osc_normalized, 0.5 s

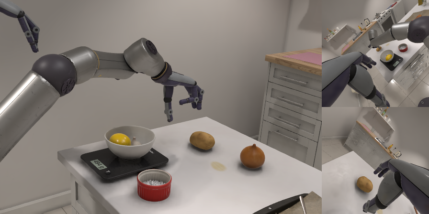R 754 -218 136, 18 -13 -98, 97 -13 19, 91, tips 17 -2 137, 27 105 138, 6 105 138, -11 31 88. L 321 16 343, 0 0 -100, -93 38 0, 106, tips 17 12 136, 28 -115 137, 6 -116 138, -18 -116 134. Camera -139 -998 567, 67 66 -34, 71 -70 4

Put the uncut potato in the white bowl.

[0.317, -0.093, -0.208, -0.038, -0.071, 0.006, -0.72, 0.000, 0.000, 0.000, 0.000, 0.000, 0.000, 0.000, 0.000, 0.000, 0.000, 0.000, 0.000, 0.000, 0.000, 0.000, 0.000, 0.000, 0.000, -1.00, 0.000, 0.000, 0.000, 0.000, 0.000, 0.000, 0.000, 0.000, 0.000, 0.000, 0.000, 0.000]
